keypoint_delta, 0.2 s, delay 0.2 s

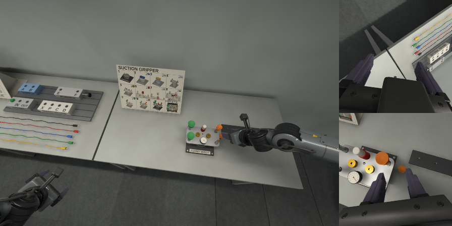R 310 681 257, -16 87 46, 94 0 34, 45. L -454 608 23, -32 88 35, -64 -47 61, 94. Base. Camera 851, 0 87 49, 100 0 0

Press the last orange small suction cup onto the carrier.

R549584518474500458449500500 L500500500499499501499500501 B500500500
